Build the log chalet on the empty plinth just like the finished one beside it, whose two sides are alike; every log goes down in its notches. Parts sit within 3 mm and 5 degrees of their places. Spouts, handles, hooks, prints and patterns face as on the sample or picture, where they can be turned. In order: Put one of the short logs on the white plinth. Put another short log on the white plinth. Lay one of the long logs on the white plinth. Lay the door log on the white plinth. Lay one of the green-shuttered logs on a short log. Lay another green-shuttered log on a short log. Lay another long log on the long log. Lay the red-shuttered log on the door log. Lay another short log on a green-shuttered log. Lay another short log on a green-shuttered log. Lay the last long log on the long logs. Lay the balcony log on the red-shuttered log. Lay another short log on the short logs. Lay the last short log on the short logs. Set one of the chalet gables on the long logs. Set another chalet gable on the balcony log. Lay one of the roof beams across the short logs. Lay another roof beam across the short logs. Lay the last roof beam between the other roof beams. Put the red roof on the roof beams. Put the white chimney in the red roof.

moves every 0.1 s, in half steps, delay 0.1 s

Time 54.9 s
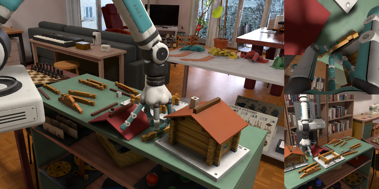C523 R511610432506599491557490419022t500481646i612464630m511515646r489515646l389464631e450468414

R498526498
R498528498
R500524500t500501500i501500499m499499500r501499500l498499498
R500516500t500504500m497496500r503496500
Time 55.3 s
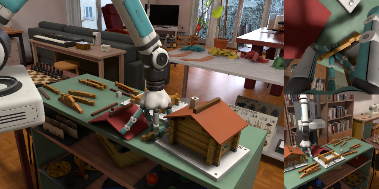C523 R511615432506599491557490419022t500481646i612464630m511515646r489515646l389464631e453471416

R498508498
Rt500504500m497496500r503496500
R498502498t500504500i502499498m498497500r502497500
Rt500509495i500499499m495493495r505493495l501500500
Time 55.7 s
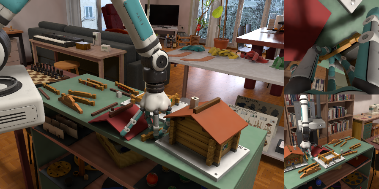C523 R511616432506599491557490419014t500485647i611464631m508512647r492512647l388464630e454471416

Rt500517489i498500502m491487490r509487490l503501503
R498500498t500518488i494502505m491486489r509486489l506502505
R498486498t500516490i494502505m493488492r507489492l506502505
R500468500t500518488i493502505m492487491r508487491l506502505
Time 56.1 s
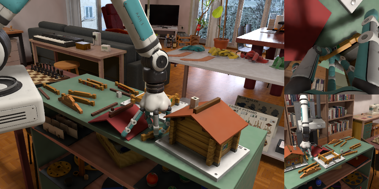C523 R511616432506599491557490419009t500487646i607465635m507510645r493510645l393465635e454471416

R497446504i494502505l506502505
R495428513t500519488i494502504m492486491
R490428539502494500500i494502504
R485440564502490502500i497501502r508486491
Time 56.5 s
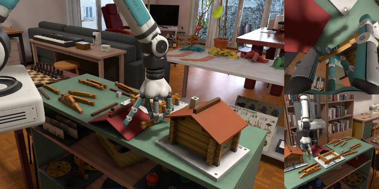C523 R510601437506600492559490420009t500487646i599468641m507510645r494510645l400467640e444464414

R481466584502488502500i496501502m492486490
R479490596504488503500
R478502600504488503500
R476504599504488503500t500518488i497501502m493487491r507487491
